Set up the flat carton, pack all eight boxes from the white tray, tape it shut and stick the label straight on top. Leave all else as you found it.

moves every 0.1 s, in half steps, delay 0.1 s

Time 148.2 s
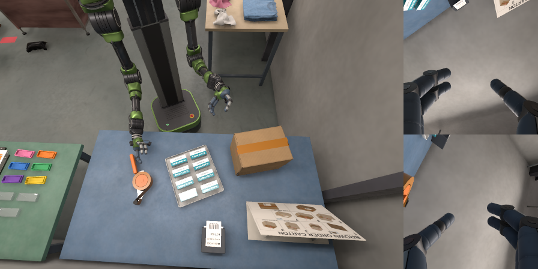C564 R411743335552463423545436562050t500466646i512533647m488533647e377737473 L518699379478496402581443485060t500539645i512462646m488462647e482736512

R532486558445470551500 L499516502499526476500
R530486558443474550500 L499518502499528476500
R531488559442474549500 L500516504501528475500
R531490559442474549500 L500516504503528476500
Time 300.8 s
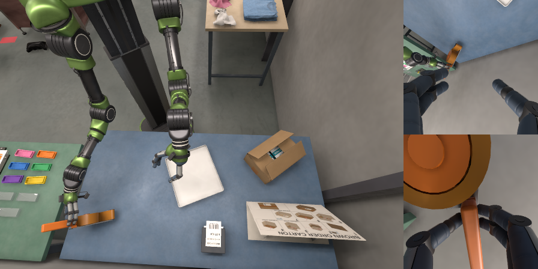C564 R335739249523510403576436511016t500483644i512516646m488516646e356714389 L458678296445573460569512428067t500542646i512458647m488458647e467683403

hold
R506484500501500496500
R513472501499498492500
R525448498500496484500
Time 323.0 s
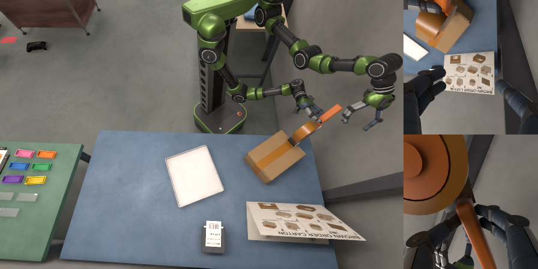C564 R651709370551505414574550546017t500482644i512513645m488519647e559750447 L660678345469583454592514463075t500547646i512454647m488455647e632676444

R546538532478498535500 L422554480511488498500
R545544530476500539500 L419560480509488498500
R542548530473498539500 L419564480509488498500
R540550529474498538500 L419570480507490496500
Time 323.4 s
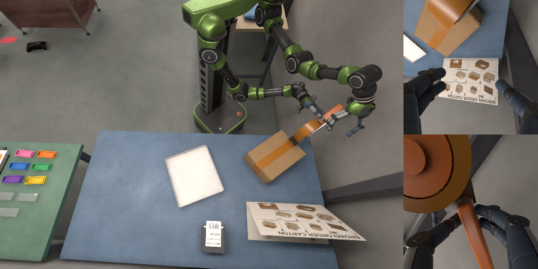C564 R659717375550504413559572537017t500482644i512514646m488518646e560750449 L646688342473586456594516471075t500547646i512454647m488455647e622683441

R536552527474498538500 L418572481507490496500
R531550524478500535500 L416572482505490496500
R525546520481500530500 L416574485505488496500
R517534514486500523500 L416574485505488496500
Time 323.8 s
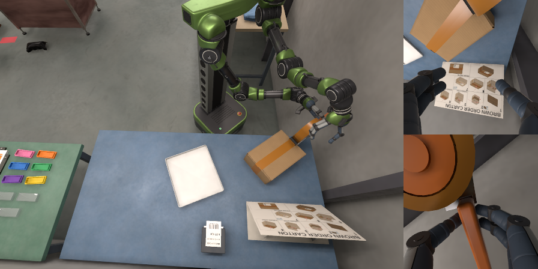C564 R665726379549502413541588526016t500482644i512514646m488518646e560750450 L633701338477588458596514478075t500547646i512454647m488455647e612690440

R512524511490498516500 L416574485505488496500
R507512508 L416574488502488496500
L416574488500488494500
L416576491500488494500
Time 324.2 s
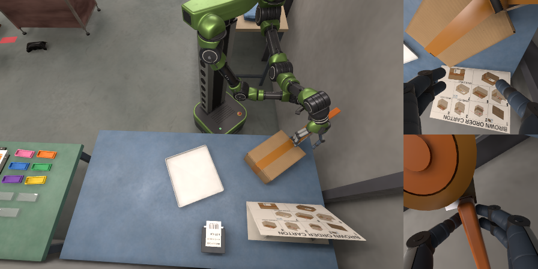C564 R667729381550502413534591522016t500482644i512514646m488518646e560750450 L618714335483589458598512485075t500547646i512454647m488455647e602697440

R498498501 L416576491500490494500
L415576494502490496500
L417576492500490494500
R503500503498500501500 L423574493500490494500
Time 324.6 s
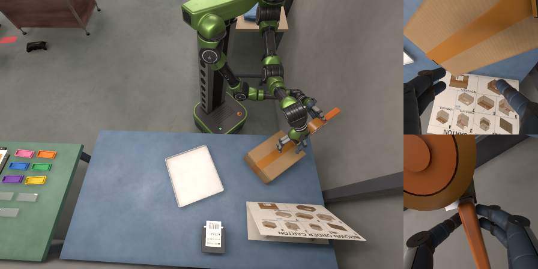C564 R667729381550502413534591522016t500482644i512514646m488518646e560750450 L604728333488590458599509492075t500547646i512454647m488455647e593701441

R505502506495500504500 L428572493500490494500
R512506511492500512500 L444566496500492497500
R519512516489498518500 L459560498500494497500
R525518520485498526500 L477552501
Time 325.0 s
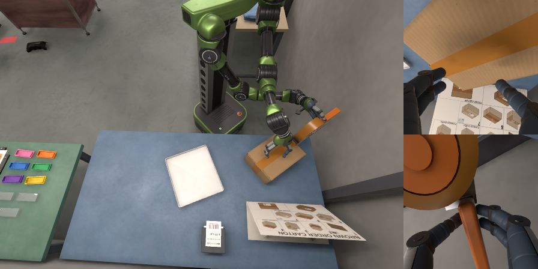C564 R668731382549502413529594518016t500483644i512515646m488517646e561749450 L594740331493590458600507497075t500547646i512454647m488455647e587701441

R529526525482498528500 L489546502
R527532525481500533500 L495540504
R522536523481502533500i500484494m500480491 L498532504
R516534518482504531500i500479492m500483492 L498522504
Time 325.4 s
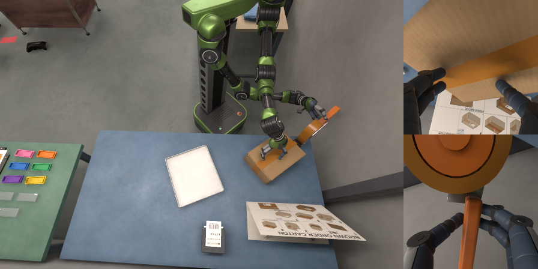C564 R673736385549502413511599508017t500483644i512521647m488514645e563748451 L592747331494590457600506498075t500547645i512454647m488455647e586702441

R512528514484504527500 L498520504
R507524508489502520500
R504516505492502515500
hold
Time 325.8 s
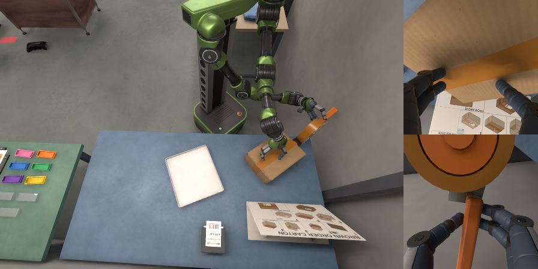C564 R675741387547501412499600501017t500483644i512520647m488515645e564748451 L592747331494590457600505498075t500547645i512454646m488455647e585702441

R500502500498500507500 Lt500499501
R500498500498500504500
Ri500477491m500484493
hold
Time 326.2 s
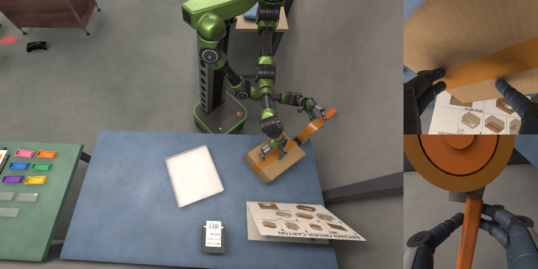C564 R675741387547501412497600500017t500483644i512520647m488515645e564748451 L592747331494590457600505498075t500547645i512454646m488455647e585702441

hold
R499500498498502504500
R499502496497502508500
R496504493498504513500
